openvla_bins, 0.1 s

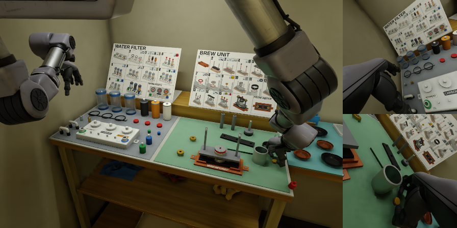R 411 182 858, 17 86 48, -3 -49 87, 15, tips 15 25 108, 23 67 110, 5 44 74, -11 40 66, -27 38 60. L -411 -111 917, -1 88 47, -3 47 -88, 96, tips 15 12 123, 26 -105 124, 5 -106 125, -16 -106 122, -40 -102 103. Base. Camera 569, 1 -88 -47

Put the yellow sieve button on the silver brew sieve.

127 130 129 128 128 128 41 128 128 128 128 128 128 128 128 128 128 128 128 128 128 128 128 128 128 128 128 128 255 128 128 128 128 128 128 128 128 128 128 128 128 128 128 128 128 128 128
